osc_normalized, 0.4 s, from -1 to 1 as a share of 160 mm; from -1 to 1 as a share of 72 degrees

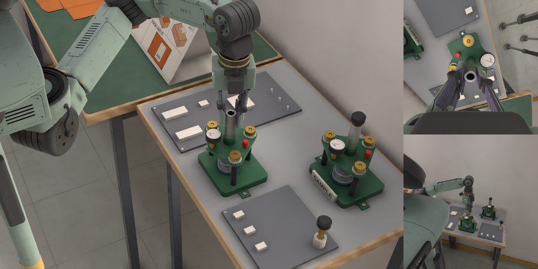R 591 -161 172, 0 0 -100, -91 42 0, 22. Base. Camera 64 -927 1005, 37 62 -69, 86 -50 1

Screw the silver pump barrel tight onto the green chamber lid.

[0.003, 0.003, -0.002, 0.000, 0.003, -0.649, 0.73, 0.000, 0.000, 0.000]
